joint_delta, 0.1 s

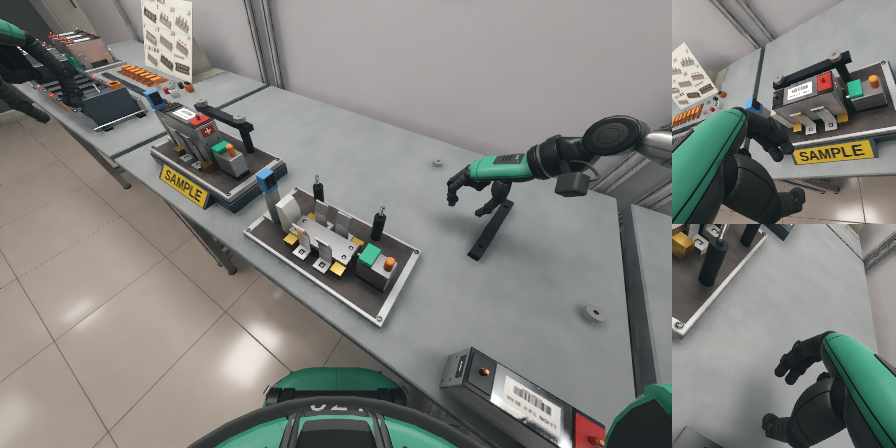R joints 121 82 -122 111 107 -47 -30, 469 -286 74, 0 0 -100, 64 77 0, 40, tips 15 19 124, 24 74 125, 6 74 125, -10 41 66, -21 39 60. L joints 72 81 -35 97 88 -84 3, 494 437 274, 0 0 -100, -98 17 0, 36, tips 15 -21 124, 24 -72 125, 7 -72 126, -10 -40 66, -22 -39 59. Torso joints 240. Base. Head 0 45. Camera 136 0 435, 61 0 -79, 0 -100 0

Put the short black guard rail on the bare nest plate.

R479549509468514483433500t500500500i500501500l500500500 L500500500499499500500501t500500500i500500500m500499500r500500500l501500499 B500500500
